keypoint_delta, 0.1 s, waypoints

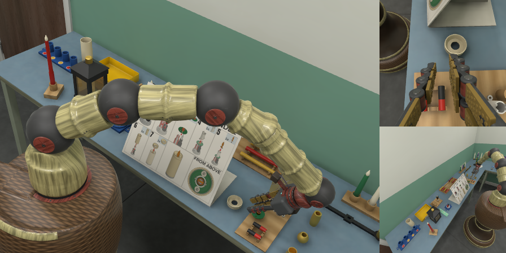R 319 1078 859, -45 79 41, 60 -7 79, 21. Base. Camera 1183, 6 66 75, 100 -9 0

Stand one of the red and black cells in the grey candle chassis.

R531523487481486499479490500 B500499500
